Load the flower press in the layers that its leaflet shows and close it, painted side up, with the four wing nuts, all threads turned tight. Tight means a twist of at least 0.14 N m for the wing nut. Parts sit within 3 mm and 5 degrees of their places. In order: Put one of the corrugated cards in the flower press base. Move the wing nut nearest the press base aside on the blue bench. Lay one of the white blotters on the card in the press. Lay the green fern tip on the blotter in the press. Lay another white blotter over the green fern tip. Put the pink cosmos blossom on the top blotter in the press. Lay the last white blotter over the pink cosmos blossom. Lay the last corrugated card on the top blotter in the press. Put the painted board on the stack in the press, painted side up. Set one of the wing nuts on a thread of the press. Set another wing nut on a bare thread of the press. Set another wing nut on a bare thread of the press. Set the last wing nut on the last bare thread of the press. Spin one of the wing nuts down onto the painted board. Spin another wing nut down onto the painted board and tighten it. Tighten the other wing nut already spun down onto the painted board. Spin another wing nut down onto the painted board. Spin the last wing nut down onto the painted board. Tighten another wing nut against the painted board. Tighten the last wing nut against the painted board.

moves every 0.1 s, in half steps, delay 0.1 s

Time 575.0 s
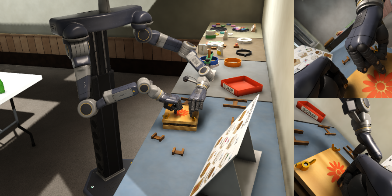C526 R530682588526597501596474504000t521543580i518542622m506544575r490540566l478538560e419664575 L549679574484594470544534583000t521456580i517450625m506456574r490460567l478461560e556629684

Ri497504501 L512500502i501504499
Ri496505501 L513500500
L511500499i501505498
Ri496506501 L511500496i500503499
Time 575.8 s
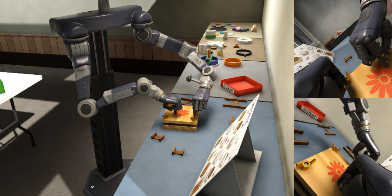C526 R530682588526597501596474505000t521543581i518543623m506544575r490540566l478538560e419664575 L553679574484594470544534583000t521456580i518456623m506456574r490460567l478461560e556629682

Ri495509502 L508502488i499496502e505494488
Ri494510502 L505502488i499496501
L502500488
Ri494511503 L502500488
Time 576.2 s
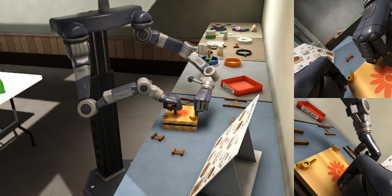C526 R530682588526597501596474505000t521543581i518543623m506544575r490540566l478538560e419664575 L555679572484594470544534583000t521456580i518454624m506456574r490460567l478461560e557628680

Ri494511503 L500500487
Ri494512503 L498500487
Ri493514503 L498500487
Ri492515503 L498502487
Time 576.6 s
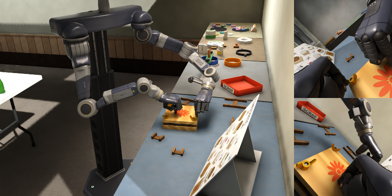C526 R530682588526597501596474505000t521544580i518544623m506544575r490540566l478538560e419664575 L555679569484594470544534583000t521457580i518456623m506456574r490460567l478461560e557628678

L495502488i499495501
R501524496 L492502491
L491502492i499494502
L488502492
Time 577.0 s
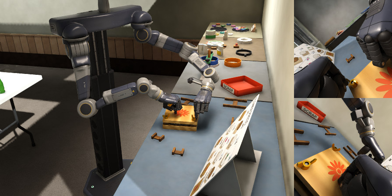C526 R529682588526597501597474505000t521544580i518545624m506544575r490540566l478538560e418664575 L554679567484594470544534583000t521457580i518456623m506456574r490460567l478461560e557628676

Ri492515503 L487502494
L501500498i498492502
hold
Ri492516503 L501502498i498492502
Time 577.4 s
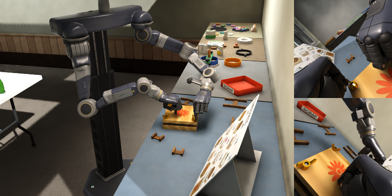C526 R530682588526597501597474505000t521544580i518545624m506544575r490540566l478538560e418664575 L553679567484594470543534583000t521457580i518454624m506456574r490460567l478461560e557628676

Ri492516503 Li499495502
Ri492517503
hold
L500502497i500499500
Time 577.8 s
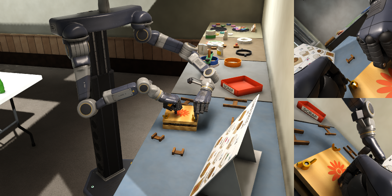C526 R529682588526597501597474505000t521544580i517546624m506544575r490540566l478538560e418664575 L553679567484594470544534583000t521456580i517450625m506456574r490460567l478461560e557628676

Ri491518503 L495502496i500502499
L491502495i500502499
L488502498i500502500
Ri492514502 L500500500500500500500i499496502
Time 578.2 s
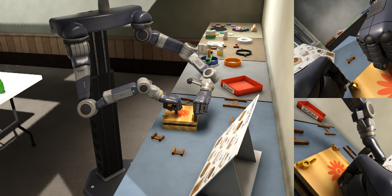C526 R530682587526597501596474505000t521544580i517550625m506544575r490540566l478538560e418664575 L553679566485594469543534583000t521456580i517452624m506456574r490460567l478461560e557629675

Ri492513502 Li499497501
Ri493512502 Li500501500
Ri492513502
hold
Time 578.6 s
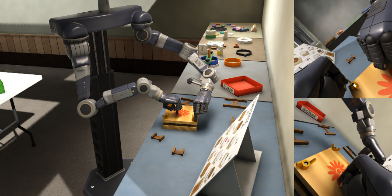C526 R530682587526597501596474505000t521544580i516552626m506544575r490540566l478538560e418665575 L553679566485594469543534583000t521456580i517452625m506456574r490460567l478461560e557629675

Ri493512502
hold
Ri494508501 L505502504i500499500
Ri494506501 L508502506
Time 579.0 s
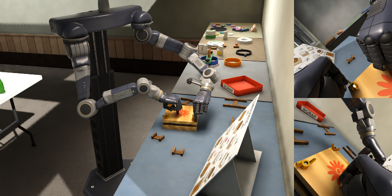C526 R530682587526596501596474505000t521544580i516555626m506544575r490540566l478538560e418665575 L553679566485594469543534583000t521456580i517453624m506456574r490460567l478461560e557629675

Ri495505500 L509494508i500501500
L507480504
Ri495504500 L506468502
Ri496502500 L502462501i500499500
